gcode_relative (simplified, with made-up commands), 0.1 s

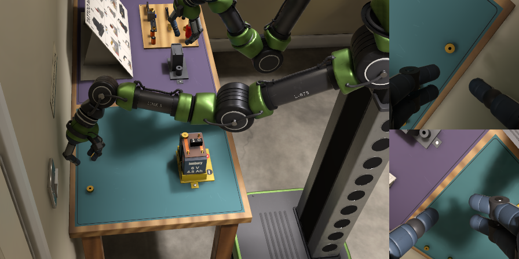R 462 -261 292, 4 -2 -100, -74 67 -4, 30, tips 0 -24 146, 12 23 147, -12 23 146. L 788 113 166, 4 2 -100, 87 48 4, 29, tips 0 24 146, 12 -23 147, -12 -23 147. Base. Camera 677 1080 1365, -14 -65 -75, -99 14 6

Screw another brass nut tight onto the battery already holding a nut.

T1 G91 G1 X0.1 Y0.0 Z-5.1 A0.0 B0.0 C0.0 S30.4
T2 G91 G1 X0.2 Y0.1 Z-5.0 A0.0 B0.0 C0.0 S29.3
